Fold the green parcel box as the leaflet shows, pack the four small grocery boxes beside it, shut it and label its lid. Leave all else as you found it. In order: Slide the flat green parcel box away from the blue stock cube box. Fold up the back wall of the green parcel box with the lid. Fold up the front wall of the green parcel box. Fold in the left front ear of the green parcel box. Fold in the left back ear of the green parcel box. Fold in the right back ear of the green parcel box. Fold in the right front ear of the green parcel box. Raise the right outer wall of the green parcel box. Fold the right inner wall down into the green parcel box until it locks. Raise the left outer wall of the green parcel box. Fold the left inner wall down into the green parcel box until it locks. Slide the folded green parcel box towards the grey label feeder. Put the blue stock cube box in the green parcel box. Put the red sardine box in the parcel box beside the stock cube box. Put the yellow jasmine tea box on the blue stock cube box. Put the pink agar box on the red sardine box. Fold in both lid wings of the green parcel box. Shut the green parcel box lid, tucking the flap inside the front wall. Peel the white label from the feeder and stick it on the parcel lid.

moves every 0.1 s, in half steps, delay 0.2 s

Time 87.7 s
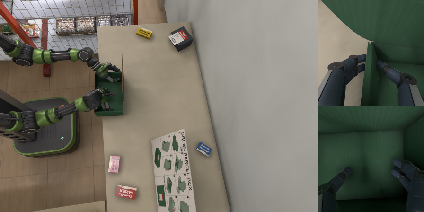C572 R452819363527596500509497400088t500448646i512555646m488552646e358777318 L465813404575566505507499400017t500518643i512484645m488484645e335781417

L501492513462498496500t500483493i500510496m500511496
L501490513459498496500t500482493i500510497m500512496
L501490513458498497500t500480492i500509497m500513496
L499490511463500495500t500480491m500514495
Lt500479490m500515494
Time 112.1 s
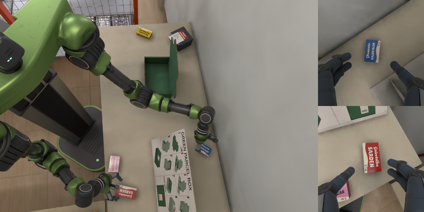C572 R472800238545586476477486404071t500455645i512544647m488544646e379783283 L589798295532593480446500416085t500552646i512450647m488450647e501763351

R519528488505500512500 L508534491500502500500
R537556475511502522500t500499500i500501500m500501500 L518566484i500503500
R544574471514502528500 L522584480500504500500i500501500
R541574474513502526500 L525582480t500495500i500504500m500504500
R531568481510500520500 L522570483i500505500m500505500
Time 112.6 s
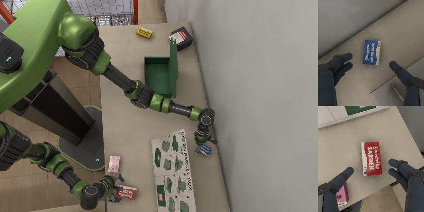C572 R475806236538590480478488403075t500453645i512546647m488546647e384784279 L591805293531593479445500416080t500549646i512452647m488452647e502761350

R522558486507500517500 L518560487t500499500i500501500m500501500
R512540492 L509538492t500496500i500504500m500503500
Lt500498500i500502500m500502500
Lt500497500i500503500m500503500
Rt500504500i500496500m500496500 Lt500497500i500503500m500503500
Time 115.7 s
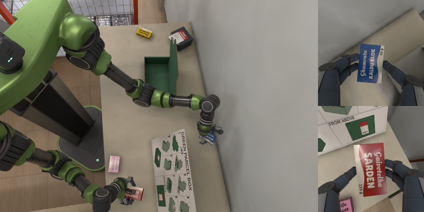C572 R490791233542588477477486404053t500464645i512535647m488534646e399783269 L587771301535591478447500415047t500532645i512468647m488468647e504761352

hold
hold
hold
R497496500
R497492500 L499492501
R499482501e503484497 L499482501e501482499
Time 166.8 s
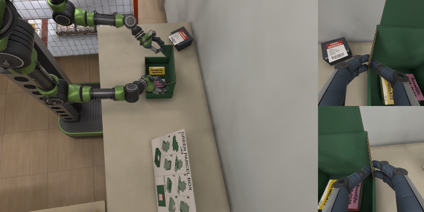C572 R534778374584553507509500400000t500494643i512509647m488512644e403736344 L531778434584554499498500400000t500505643i512491647m488488644e399736455

R442556504501498467500i500484493 L444554494501500467500i500517492m500502499
R446562500501498465500 L448560498502502466500
R455568497499498466500 L456566502502502466500
R462572491498498467500i500482492 L463570506505504466500
R471568486495496470500 L471566512506504468500
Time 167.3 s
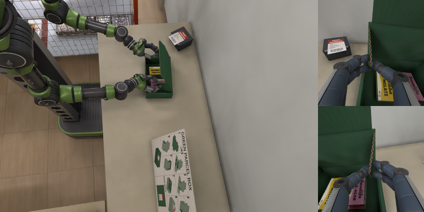C572 R524785377593536504504501400000t500493644i512510647m488510643e394735343 L522785429593536503504499400000t500506644i512490646m488490643e390735456

R482550486497496479500 L482546513
R492526491498498489500 L491524508504502489500
hold
Li500516494m500502500
hold
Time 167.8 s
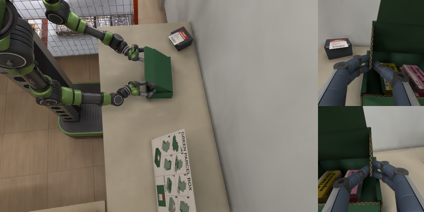C572 R519796375598517505505499400000t500494644i512509646m488510643e396736343 L517796432598518502502501400000t500506644i512491646m488490643e392736456

Rt500507497i500488495
Rt500502499i500496499
Rt500499500i500501500m500501500 Lm500503499
Rt500498500i500502500m500502500
Rt500497500i500503500m500504500
Rt500495500i500503499m500505500
Rt500492501i500505500m500508502
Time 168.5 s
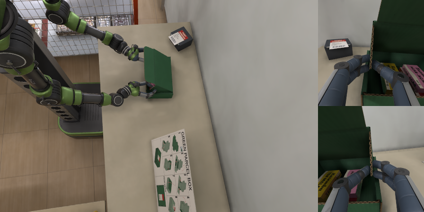C572 R519797375598517505505498400002t500492644i512511647m488511643e396736343 L517796432598517502502502400000t500507644i512492646m488491643e392736456

Rt500492501i500505500m500508503
R492498499t500492501i500507500m500509503
R457494490t500494501i500504500m500505502
R417488482497500500500t500494500i500504500m500504501 Lt500491496i500514494m500503498
R391478476491498502500t500495500i500503500
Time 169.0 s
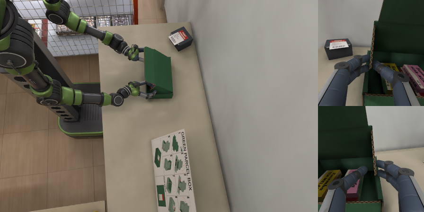C572 R519797375598517505505498400021t500482645i512519646m488522646e396736343 L517796432598517502502502400000t500507644i512492646m488491643e392736456

R389466481483494505500t500495500i500504500
R414456488471490507500t500495500i500505500m500502500
R439450495463488509500t500495500i500505500m500503500
R462448499457488512500t500495500i500505500m500505500 Lt500490496i500515494m500505498
R472448501455488513500t500496500i500504500
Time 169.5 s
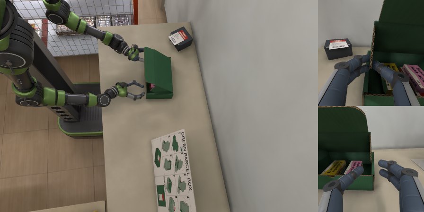C572 R500792371598521506508490401034t500474645i512525646m488525647e375731341 L517796432599517502502502400000t500507644i512492646m488491643e392736456

R477448501457488512500t500495500i500505500m500505500
R479450503457488512500t500496500i500504500
R480450504457488512500
R484450506455488513500
R490448509455486513500m500501500
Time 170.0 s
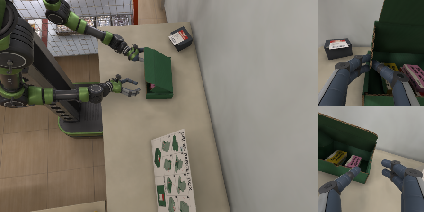C572 R493781372595531507520461410047t500467645i512532647m488532647e364726337 L517796432599517502502502400000t500507645i512492646m488491643e392736456

R495448515455486513500
R503446521457484512500
R510444529458482513500
R516442534458480513500
R520442538459480515500
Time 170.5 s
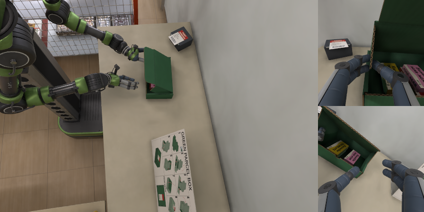C572 R490770375591542506533437430049t500466645i512533647m488533647e365726330 L517796432599517502502502400000t500507645i512492646m488491643e392736456

R522442540459480515500
R523444541461480513500
R531448544461480513500
R542458551461478513500
R563474559461476513500 Lm500506497
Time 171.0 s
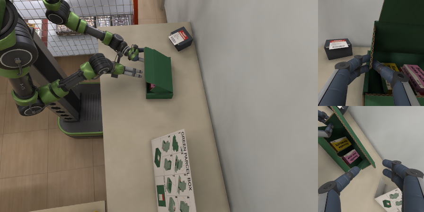C572 R494758383585552505549424458049t500466645i512533647m488533647e381732331 L517796432598517502502502400000t500507645i512492646m488491643e392736456

R581492567462476515500
R596504572464476513500
R596508570467478514500
R569506548478484509500
R534502523
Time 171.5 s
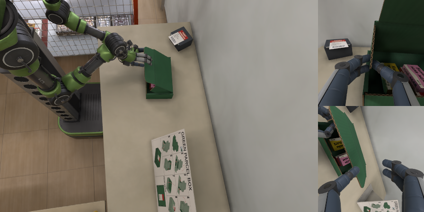C572 R508754395579561503561421490049t500466645i512533647m488533647e408736347 L517796432598517502502502400000t500507645i512492646m488491643e392736456

R507500505
R499498499500498500500
hold
hold
R486518496
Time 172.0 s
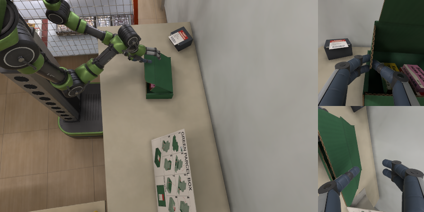C572 R517755402577564502564423502049t500466645i512533647m488533647e419735354 L517797432598517502502502400000t500507645i512492646m488491643e392736456

R475536493
R469550492499500508500
R473554494500500518500
R483556496500500527500
R495560497498500531500t500497500i500502500m500501500
